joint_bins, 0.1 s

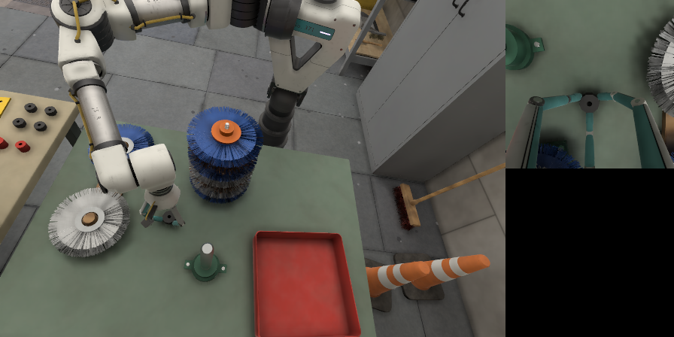R joints 93 54 -105 93 -93 73 -20, 541 -254 19, 0 0 -100, -50 -86 0, 36, tips 0 -24 199, 21 12 200, -21 12 200. Torso joints 287. Base. Camera 785 -73 782, -54 3 -84, -22 96 17

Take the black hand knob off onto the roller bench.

132 130 130 131 130 133 128 56 128 126 128 130 129 128 126 129 128 128 128 128 128
